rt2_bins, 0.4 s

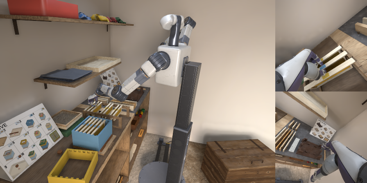R 412 -470 462, 0 0 -100, 100 0 0, 96, tips 15 -12 123, 21 106 124, 4 106 125, -13 107 122, -28 104 102. L 683 181 130, 0 0 -100, -97 -26 0, 6, tips 15 -32 125, 15 -62 126, 6 -44 74, -10 -40 66, -21 -39 60. Base. Camera -354 1207 835, 46 -81 -36, -86 -51 5

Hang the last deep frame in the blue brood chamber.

0 128 128 128 128 128 128 0 128 128 128 128 128 128 128 128 128 128 128 128 128 128 128 128 128 128 128 128 128 255 128 123 128 129 134 128 128 128 128 128 128 128 128 128 128 128 128 128
